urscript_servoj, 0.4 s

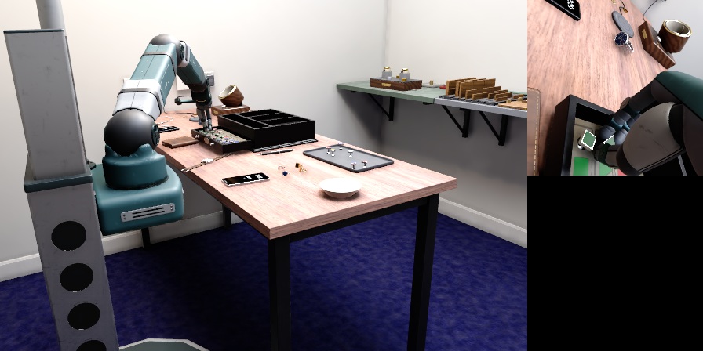R joints -60 56 60 23 -8, 438 669 46, 12 4 -99, 40 91 8, 9, tips 15 33 124, 21 55 126, 4 59 126. Torso joints 469. Base. Camera -80 -1011 419, 39 87 -31, 91 -42 -3
servoj([-1.0428, 0.9726, 1.0390, 0.3985, -0.1375])
rq_move(232)
set_thumb([0.015, 0.033, 0.124])
set_index([0.021, 0.055, 0.126])
set_middle([0.004, 0.059, 0.126])
set_torso([0.469])
set_base([0.000, 0.000, 0.0000])

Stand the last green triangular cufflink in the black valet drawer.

servoj([-1.0415, 0.9663, 1.0452, 0.3986, -0.1385])
rq_move(197)
set_thumb([0.015, 0.024, 0.124])
set_index([0.021, 0.065, 0.126])
set_middle([0.004, 0.065, 0.126])
set_base([0.000, 0.000, -0.0001])
